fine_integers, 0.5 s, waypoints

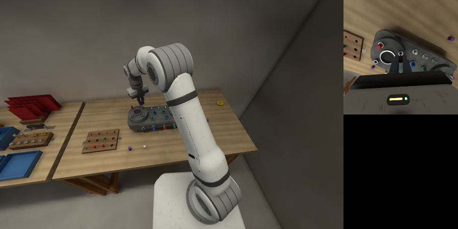R 574 310 184, 0 -1 -100, 57 -82 0, 10. Base. Head -3 49. Camera 1 146 725, 65 -3 -76, -5 -100 0
57385,30977,18428,29894,9441,-84,1002,0,0,0,-513,8624

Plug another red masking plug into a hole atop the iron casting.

57429,30982,16142,29867,9478,-214,44,49,0,4,-511,8624
